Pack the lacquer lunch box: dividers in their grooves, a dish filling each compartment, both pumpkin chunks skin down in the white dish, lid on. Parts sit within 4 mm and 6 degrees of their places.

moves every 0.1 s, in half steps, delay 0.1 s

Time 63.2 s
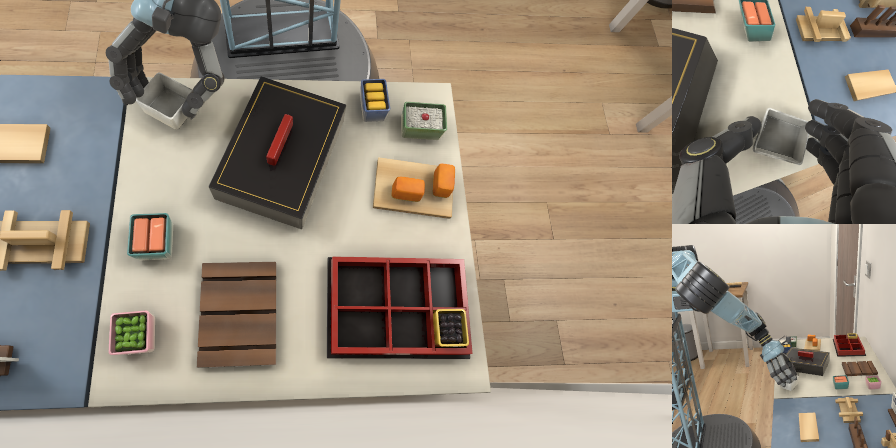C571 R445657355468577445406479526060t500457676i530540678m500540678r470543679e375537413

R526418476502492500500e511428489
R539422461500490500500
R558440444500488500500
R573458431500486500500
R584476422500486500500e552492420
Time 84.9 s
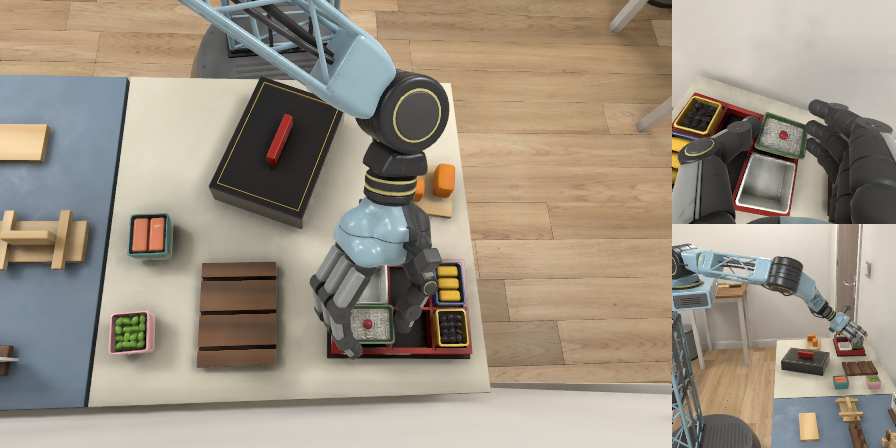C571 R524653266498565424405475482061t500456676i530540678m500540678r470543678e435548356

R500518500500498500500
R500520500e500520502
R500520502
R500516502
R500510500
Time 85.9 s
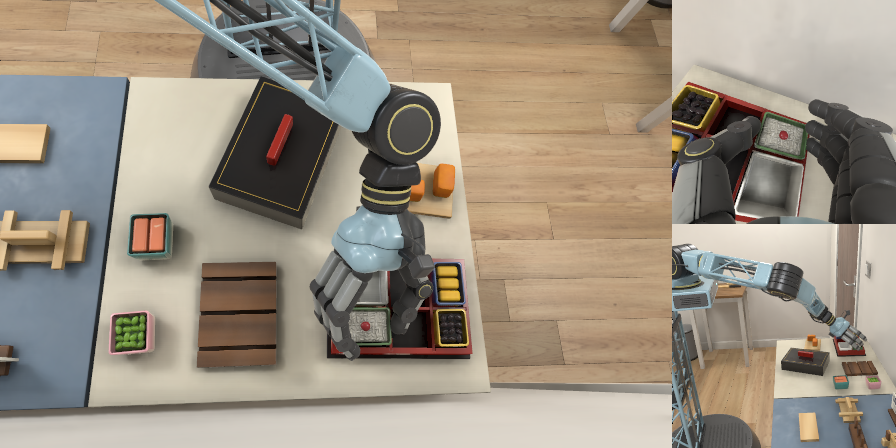C571 R525660266498565424405475481061t500456676i530540678m500540678r470543678e436553356

R500500500t500501500r500498500
Rt500501500r500499500
Rt500499500i500501500m500501500r500501500
R500500500t500499500
Rt500498500i500502500m500502500r500501500
Rt500498500i500502500m500502500r500502500
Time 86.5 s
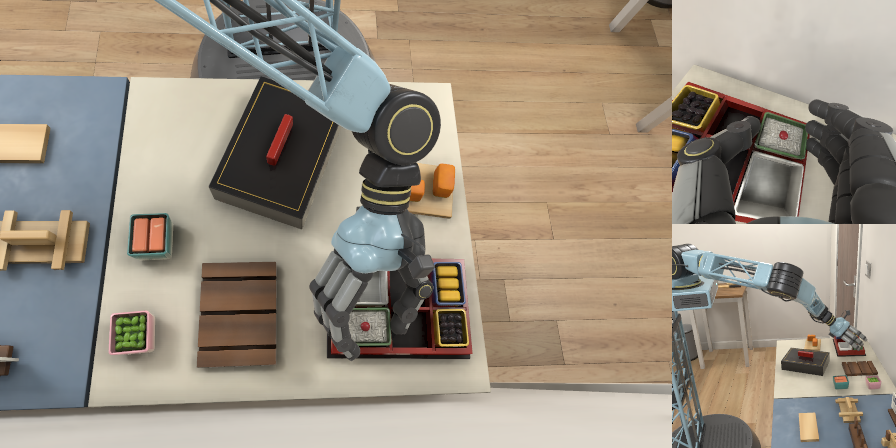C571 R525660266498565424405475481062t500455676i530541678m500540678r470544678e436553356

Rt500495500i500506500m500506500r500506500
Rt500493500i500508500m500509500r500507500
Rr500505500
Rr500502500
R500498500i500502500
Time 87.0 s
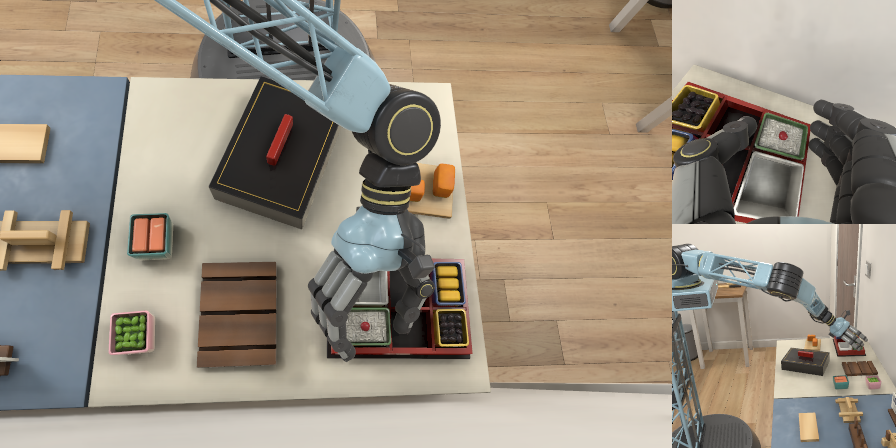C571 R525660266498565424405475481077t500449676i530549678m500549678r470550678e436553356

R500488500
R496476500t500502500i500498500m500498500r500498499
R480460500t500506500i500494500m500495500r500495499
R458454501t500509500i500495500m500491500r500492500e459464517
R424464498500496500500t500505500i500495500m500495500r500495500e438464529
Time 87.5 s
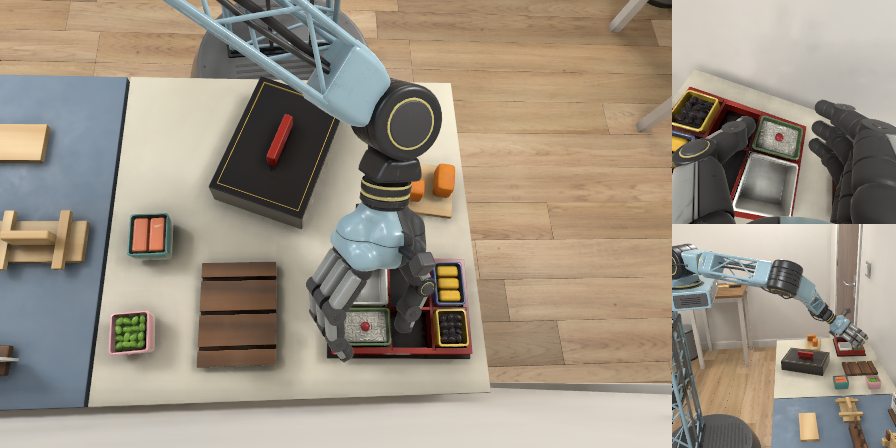C571 R522654266498565424405475481073t500451676i530546678m500547678r470547678e432547357

R392480496498494502500t500505500i500495500m500495500r500495500e416466544
R374494496498492504500t500504500i500495500m500496500r500496500e412472551
R368496498498492504500t500502500i500499500m500499500r500499500e411474557
R368496498498492502500t500503500i500499500m500498500r500498500e415474560
R368500498498494502500t500500501m500500501r500500501e421480560
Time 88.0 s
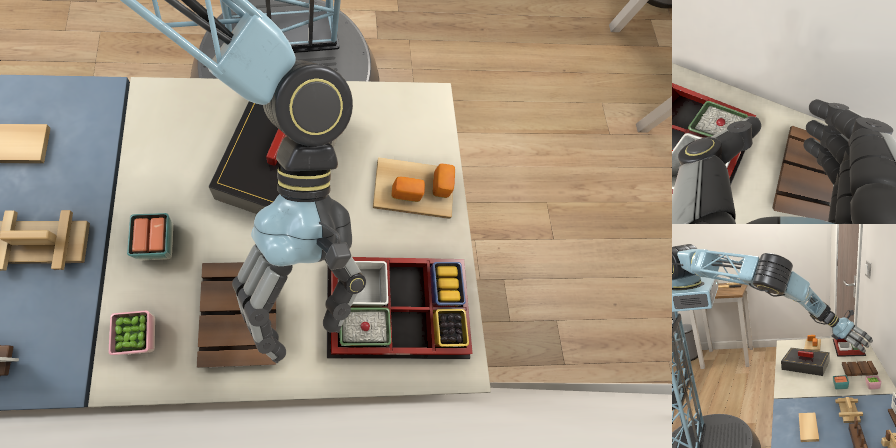C571 R494650266501564423407472476061t500457676i530541678m500541678r470541678e411540370

R368500496498494504500t500503500i500498500m500499500r500499500e427484561
R368500496498492504500t500501500m500499500r500499500e435484559
R368500498498492504500e437486563
R372500498496492502500r500499500e443492560
R386508497498494502500e450502556
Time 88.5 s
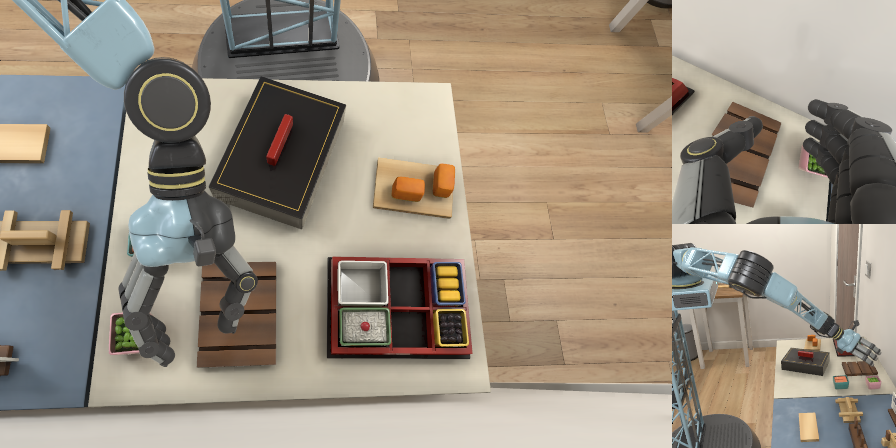C571 R460650265504563422410469471058t500458676i530540678m500540678r470540678e394536386

R404516497498496502500e463514543
R444532502
R474524500
R494514500
hold
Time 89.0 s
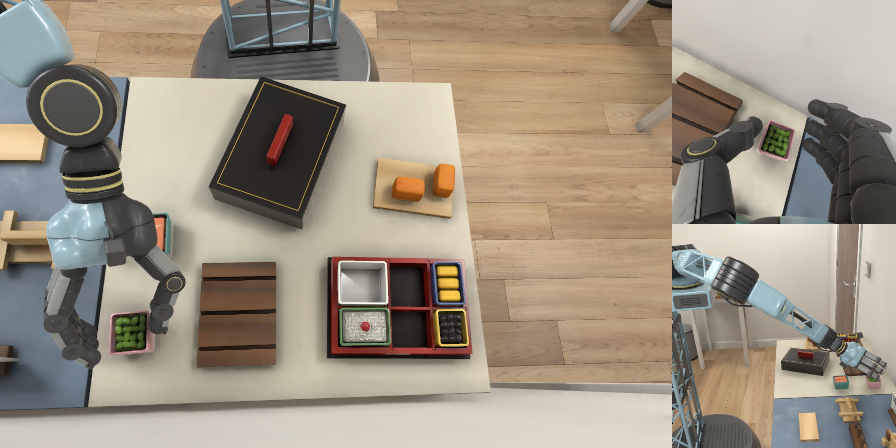C571 R443655265505562422411468469058t500458676i530540678m500540678r470540678e388540392

hold
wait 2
R500500500
R500502500
R500514500500498500500
R500526500500498502500
